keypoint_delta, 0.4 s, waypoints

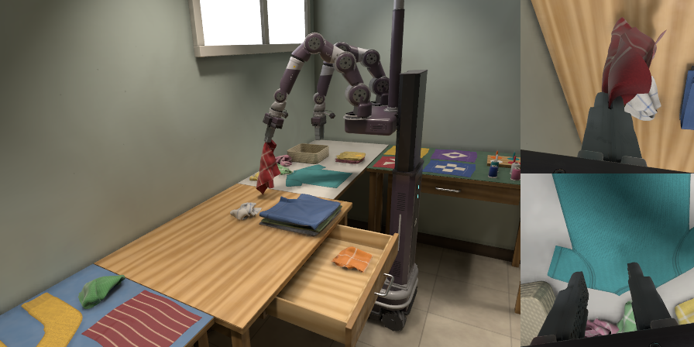R 317 473 1988, 0 100 0, -54 0 -84, 41. L 11 395 1684, -34 94 2, 61 24 -76, 2. Base. Camera 1485, -2 32 95, 100 7 0

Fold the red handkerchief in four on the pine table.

R500500500 L491463508520505493524509507
